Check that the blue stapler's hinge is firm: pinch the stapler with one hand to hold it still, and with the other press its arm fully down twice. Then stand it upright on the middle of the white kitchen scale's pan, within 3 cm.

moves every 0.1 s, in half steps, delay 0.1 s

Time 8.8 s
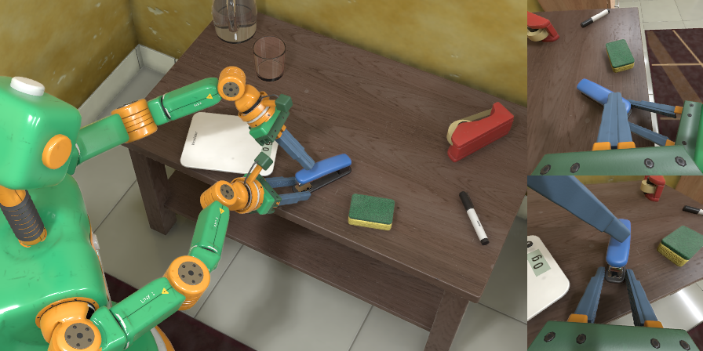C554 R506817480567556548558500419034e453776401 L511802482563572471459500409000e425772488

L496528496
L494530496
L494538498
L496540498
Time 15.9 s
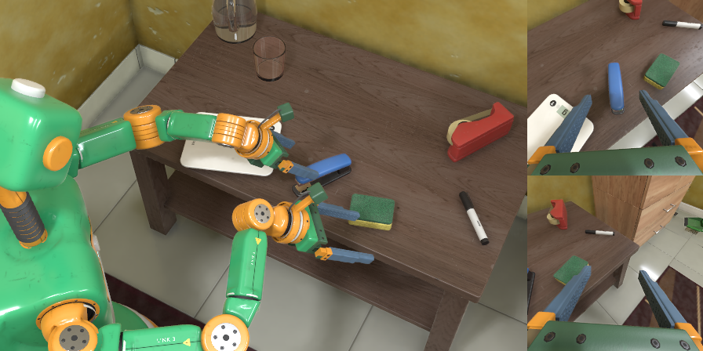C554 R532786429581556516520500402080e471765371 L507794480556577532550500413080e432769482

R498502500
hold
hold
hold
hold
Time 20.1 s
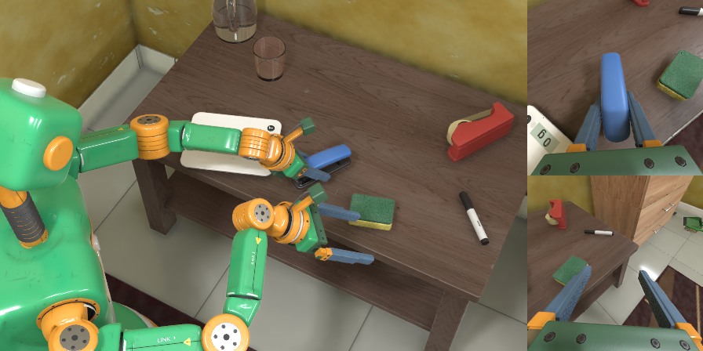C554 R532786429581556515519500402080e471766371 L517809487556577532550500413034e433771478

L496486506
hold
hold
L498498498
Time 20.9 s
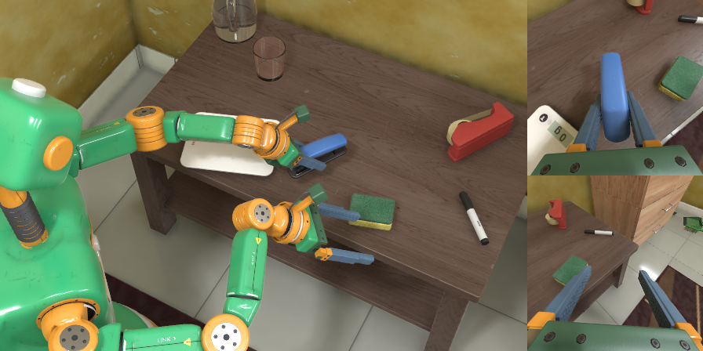C554 R532786429581556515519500402080e471766371 L514805489556576532550500413034e432770481

L425496532
L410496539
L406500540
L404500542
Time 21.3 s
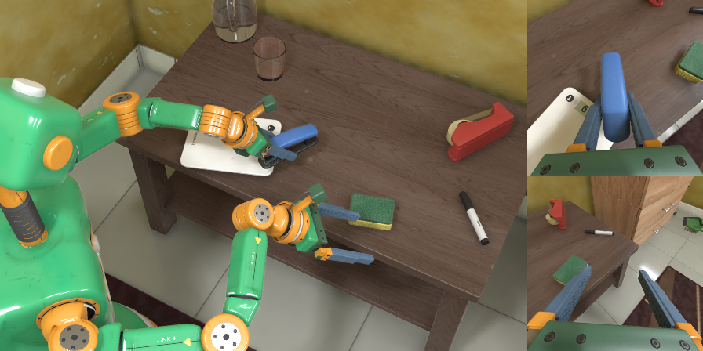C554 R532786429581556516519500402080e471766371 L495804497557576532549499413034e415773496

L406502542
L404504542
L406508540
L421518534
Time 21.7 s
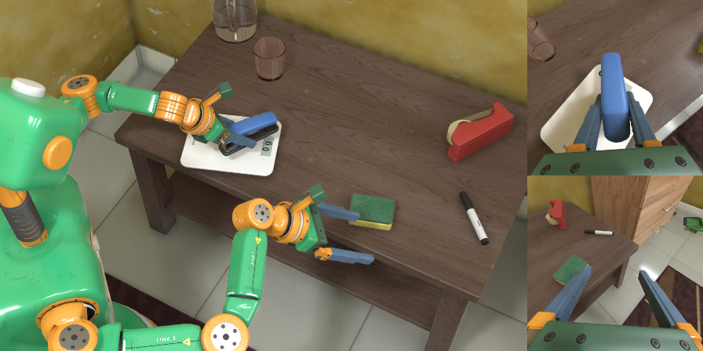C554 R532786429581556516519500402080e471766371 L474804506557576532549499413034e393769504

L440530527
L465534515
L486530505
L496518502
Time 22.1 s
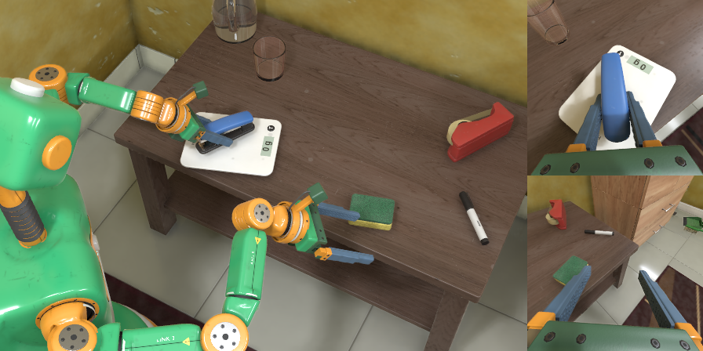C554 R532786429581556515519500402080e471766371 L466811510556577532550500413034e383765505

hold
L498500498
hold
hold
L500504498
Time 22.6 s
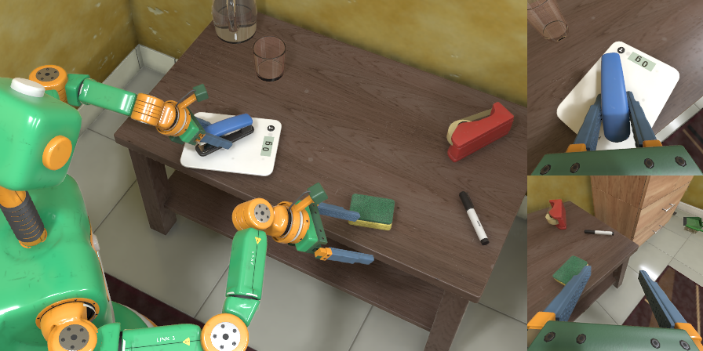C554 R532786429581556515519500402080e471766371 L466812510556577532550500413034e383766505

L500510498
L498512500
L498510500
L498500498
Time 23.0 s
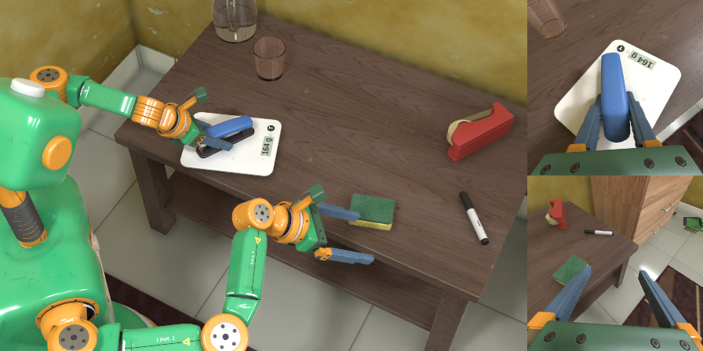C554 R532786429581556515519500402080e471766371 L466813510556576532550500413034e383766505

hold
hold
hold
hold
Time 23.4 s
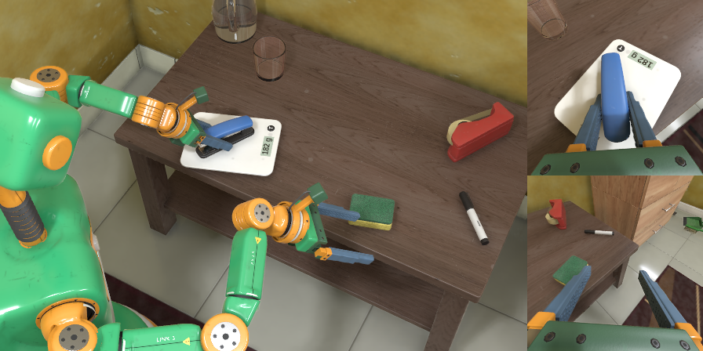C554 R532786429581556515519500402080e471766371 L466813510556577532550500413034e383766505

hold
L498500500500500500540
L498502500500500500540
L500502500500500500540
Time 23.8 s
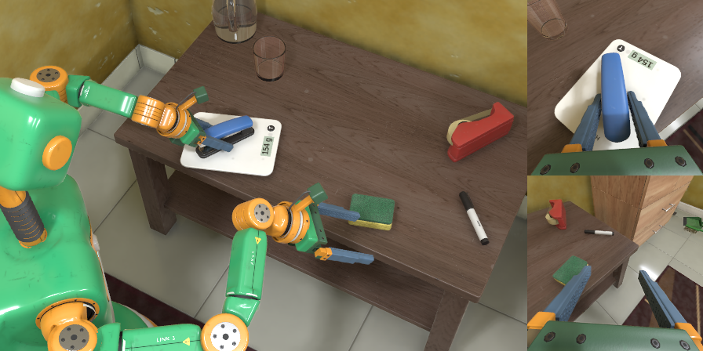C554 R532786429581556515519500402080e471766371 L466813510556577532550500413062e383766505

hold
hold
L496494498
L492484495
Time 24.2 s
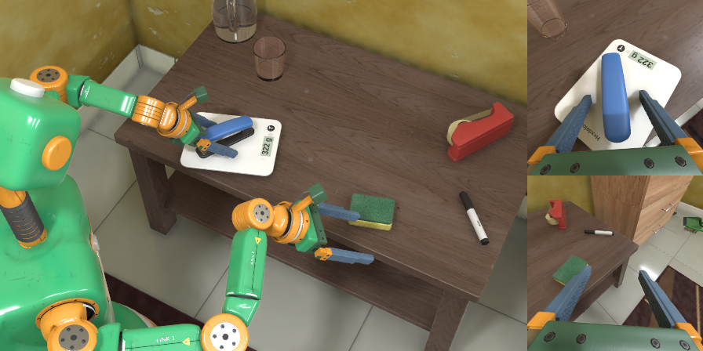C554 R532786429581556515519500402080e471766371 L466813510556577532550500413080e383766505

L487466491
L481446488
L473430486
L467422481
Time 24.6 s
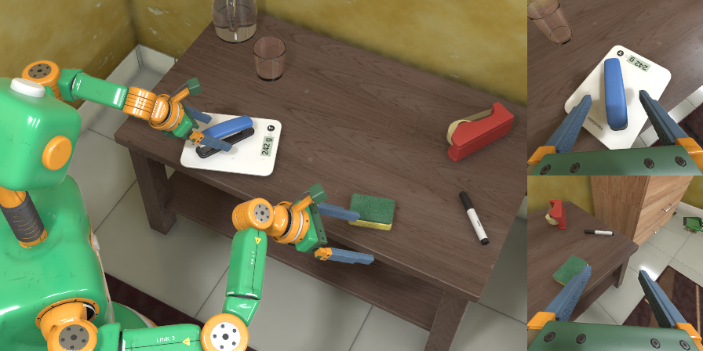C554 R532786429581556515519500402080e471766371 L462801508556577532550500413080e380761505

L465424481
L467430481
L475446484
L483464491
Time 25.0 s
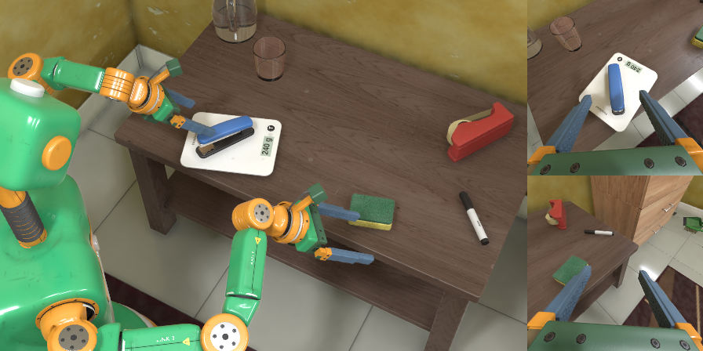C554 R532786429581556515519500402080e471766371 L455786504556576532550500413080e377757504

L490482495
hold
hold
L498502500502500500500
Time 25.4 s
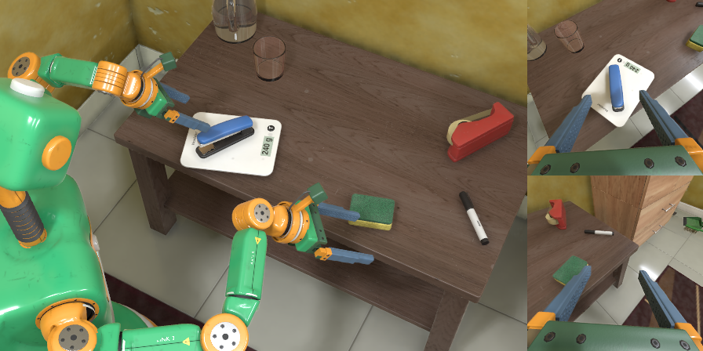C554 R532786429581556515519500402080e471766371 L454783503556577532550499413080e377757504

hold
hold
hold
hold
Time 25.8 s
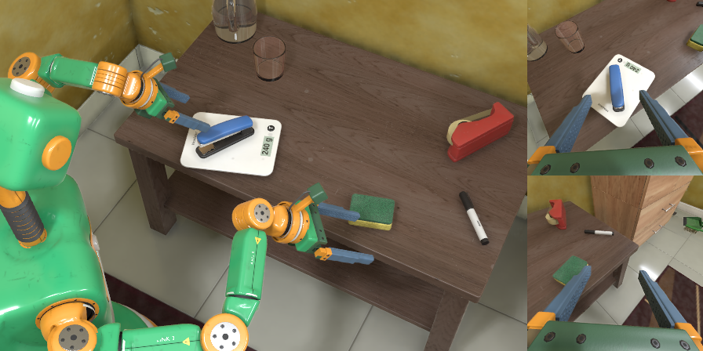C554 R532786429581556515519500402080e471766371 L454783503556576532550500413080e378757504

hold
hold
hold
hold
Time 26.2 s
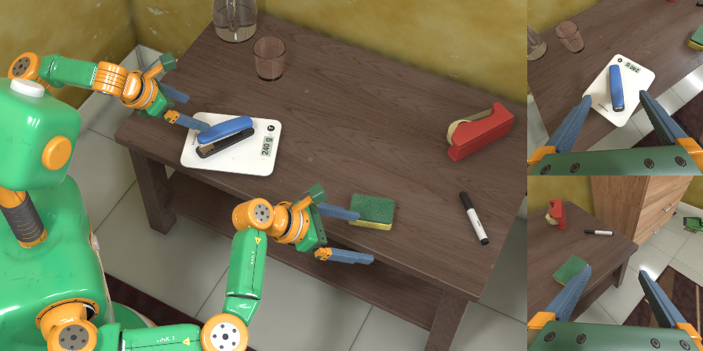C554 R532786429581556515519500402080e471766371 L454783503556576532550500413080e378757504

hold
hold
hold
hold
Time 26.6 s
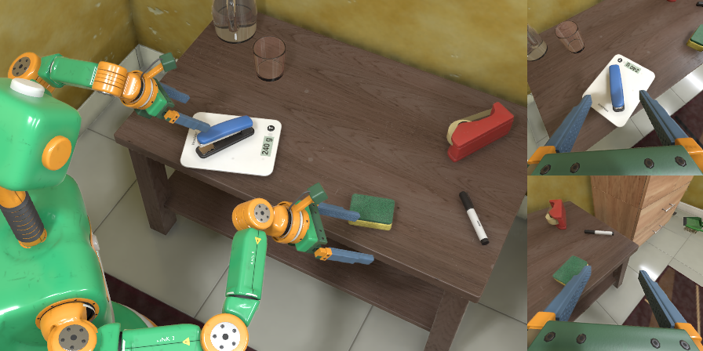C554 R532786429581556515519500402080e471766371 L454783503556576532550500413080e378757504

done
